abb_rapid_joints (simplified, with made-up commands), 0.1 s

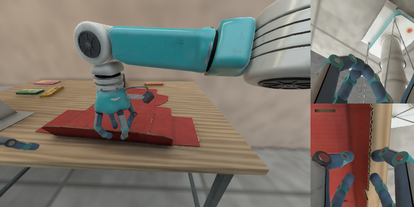R joints 72 -2 -63 65 62 -93 -52, 420 92 849, 0 0 -100, -59 80 0, 38, tips 0 -25 123, 26 0 123, 0 26 123, -26 0 123. L joints 60 73 -76 135 -93 85 58, 258 290 872, -26 8 -96, 92 -27 -28, 96, tips 0 102 103, 5 0 116, 0 -7 117, -5 0 116. Torso joints 446. Base. Head -2 28. Camera 168 -3 1066, 88 -3 -47, -3 -100 0
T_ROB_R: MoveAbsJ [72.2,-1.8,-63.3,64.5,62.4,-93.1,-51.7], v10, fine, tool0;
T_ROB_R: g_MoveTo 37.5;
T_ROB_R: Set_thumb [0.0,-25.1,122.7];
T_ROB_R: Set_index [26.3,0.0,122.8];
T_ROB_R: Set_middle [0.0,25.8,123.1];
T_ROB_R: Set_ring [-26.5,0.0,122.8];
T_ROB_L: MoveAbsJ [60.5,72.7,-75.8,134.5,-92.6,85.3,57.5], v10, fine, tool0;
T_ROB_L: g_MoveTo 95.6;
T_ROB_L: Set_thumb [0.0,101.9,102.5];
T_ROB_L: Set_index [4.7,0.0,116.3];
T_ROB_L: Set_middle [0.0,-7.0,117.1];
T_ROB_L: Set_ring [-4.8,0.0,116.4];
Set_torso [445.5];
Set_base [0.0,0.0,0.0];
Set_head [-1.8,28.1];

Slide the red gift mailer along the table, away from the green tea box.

T_ROB_R: MoveAbsJ [70.9,-2.3,-64.3,63.0,61.4,-91.3,-52.7], v150, fine, tool0;
T_ROB_R: g_MoveTo 30.0;
T_ROB_R: Set_thumb [0.0,-21.2,122.8];
T_ROB_R: Set_index [22.5,0.0,122.8];
T_ROB_R: Set_middle [0.0,20.9,123.1];
T_ROB_R: Set_ring [-22.6,0.0,122.8];
T_ROB_L: g_MoveTo 80.3;
T_ROB_L: Set_thumb [0.0,102.1,102.3];
T_ROB_L: Set_index [-7.5,0.0,107.1];
T_ROB_L: Set_middle [0.0,6.0,107.9];
T_ROB_L: Set_ring [7.5,0.0,107.1];
Set_base [-0.2,0.0,0.0];
